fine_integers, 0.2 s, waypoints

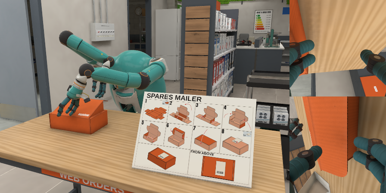R 418 -8 157, 71 10 -69, -69 -8 -72, 45, tips 0 -31 145, 12 31 147, -12 30 147. L 713 36 122, 26 -43 -86, 96 21 19, 66, tips 0 42 145, 12 -41 146, -12 -41 147. Base. Camera 1609 986 501, -85 -48 -24, -49 87 -1
41786,-804,15671,-18340,16155,-6746,4481,0,-3139,14549,1152,3063,14653,-1151,3041,14654,71308,3564,12170,17000,20058,-2291,6558,0,4176,14533,1152,-4094,14623,-1151,-4088,14692,0,0,0

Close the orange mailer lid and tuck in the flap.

41301,-267,13342,-17646,15513,-7440,4537,0,-3204,14544,1151,3070,14647,-1152,3047,14648,71339,2674,10343,16923,19973,-2280,6618,0,4182,14529,1152,-4124,14628,-1151,-4119,14694,0,5,1
